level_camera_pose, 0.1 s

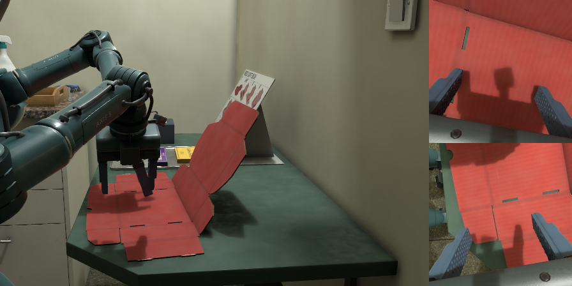R -162 278 828, -9 94 33, 96 -1 27, 76. L -163 344 1033, 26 96 9, 27 1 -96, 92. Base. Camera 1185, 0 23 97, 100 -1 0
R460569457491594533596499527076 L459586508526596509527501404092 B500500500

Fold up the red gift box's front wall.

R449575466498598519596497527071 L462587512513599504527500404092
